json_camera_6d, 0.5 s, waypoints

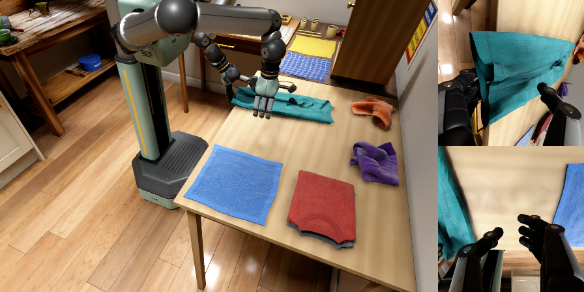R 165 -130 992, -2 71 70, -30 66 -68, 26, tips 0 -23 145, 23 20 147, 0 21 147, -23 21 147. L 118 -234 1225, 61 69 39, 73 -30 -61, 95, tips 0 57 145, 23 -56 147, 0 -56 147, -23 -56 147. Base. Camera 1508, 1 -72 -70
{"right": {"position": [0.165, -0.130, 0.992], "rotation": [0.953, 0.223, -0.206, -0.304, 0.664, -0.683], "gripper": 0.026, "thumb": [0.000, -0.023, 0.145], "index": [0.023, 0.020, 0.147], "middle": [0.000, 0.021, 0.147], "ring": [-0.023, 0.021, 0.147]}, "left": {"position": [0.118, -0.234, 1.225], "rotation": [0.302, -0.662, 0.685, 0.730, -0.302, -0.613], "gripper": 0.095, "thumb": [0.000, 0.057, 0.145], "index": [0.023, -0.056, 0.147], "middle": [0.000, -0.056, 0.147], "ring": [-0.023, -0.056, 0.147]}, "base": [0.000, 0.000, 0.000]}

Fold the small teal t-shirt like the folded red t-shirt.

{"right": {"position": [0.165, -0.130, 0.992], "rotation": [0.953, 0.223, -0.206, -0.304, 0.663, -0.684], "gripper": 0.026, "thumb": [0.000, -0.023, 0.146], "index": [0.023, 0.021, 0.147], "middle": [0.000, 0.022, 0.147], "ring": [-0.023, 0.021, 0.147]}, "left": {"position": [0.116, -0.248, 1.211], "rotation": [0.302, -0.662, 0.686, 0.730, -0.302, -0.613], "gripper": 0.096, "thumb": [0.000, 0.058, 0.145], "index": [0.023, -0.056, 0.147], "middle": [0.000, -0.056, 0.147], "ring": [-0.023, -0.056, 0.147]}, "base": [0.000, 0.000, 0.000]}
